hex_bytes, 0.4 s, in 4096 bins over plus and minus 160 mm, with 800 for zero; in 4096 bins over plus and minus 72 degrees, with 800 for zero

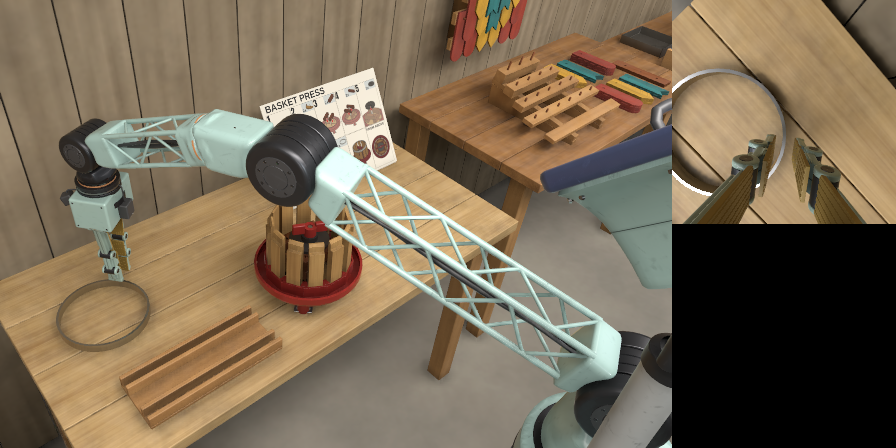R -450 1032 1029, 0 100 0, 16 0 99, 26. Base. Camera 1096, 4 64 76, 100 -6 0

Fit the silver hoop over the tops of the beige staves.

7F78038C28008007F9DA2800800800
